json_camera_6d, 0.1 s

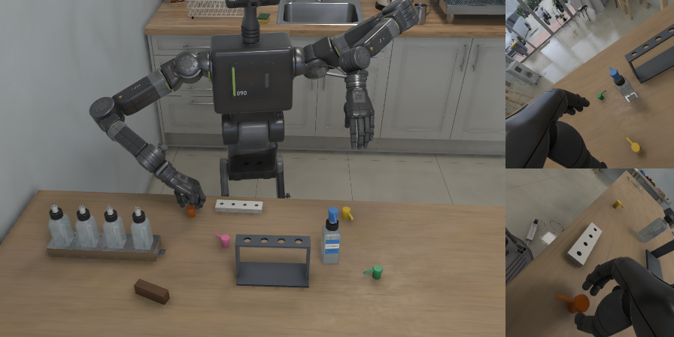R -210 119 1741, 2 81 58, 100 1 -5, 34, tips 16 22 125, 24 71 126, 6 71 126, -10 40 66, -21 39 60. L 299 -103 1573, 2 82 57, -7 -57 82, 96, tips 15 12 123, 21 -106 124, 4 -106 125, -13 -107 122, -28 -104 102. Base. Camera 2014, -2 -82 -57
{"right": {"position": [-0.210, 0.119, 1.741], "rotation": [0.044, -0.581, 0.813, 0.999, 0.012, -0.046], "gripper": 0.034, "thumb": [0.016, 0.022, 0.125], "index": [0.024, 0.071, 0.126], "middle": [0.006, 0.071, 0.126], "ring": [-0.010, 0.040, 0.066], "little": [-0.021, 0.039, 0.060]}, "left": {"position": [0.299, -0.103, 1.573], "rotation": [-0.998, 0.055, -0.042, -0.066, -0.573, 0.817], "gripper": 0.096, "thumb": [0.015, 0.012, 0.123], "index": [0.021, -0.106, 0.124], "middle": [0.004, -0.106, 0.125], "ring": [-0.013, -0.107, 0.122], "little": [-0.028, -0.104, 0.102]}, "base": [0.000, 0.000, 0.000]}

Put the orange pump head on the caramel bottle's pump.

{"right": {"position": [-0.209, 0.128, 1.748], "rotation": [0.044, -0.580, 0.813, 0.999, 0.011, -0.046], "gripper": 0.024, "thumb": [0.015, 0.027, 0.125], "index": [0.024, 0.065, 0.126], "middle": [0.006, 0.065, 0.126], "ring": [-0.010, 0.040, 0.066], "little": [-0.022, 0.040, 0.059]}, "left": {"position": [0.299, -0.103, 1.573], "rotation": [-0.998, 0.054, -0.042, -0.066, -0.573, 0.817], "gripper": 0.096, "thumb": [0.015, 0.012, 0.123], "index": [0.021, -0.106, 0.124], "middle": [0.004, -0.106, 0.125], "ring": [-0.013, -0.107, 0.122], "little": [-0.028, -0.104, 0.102]}, "base": [0.000, 0.000, 0.000]}
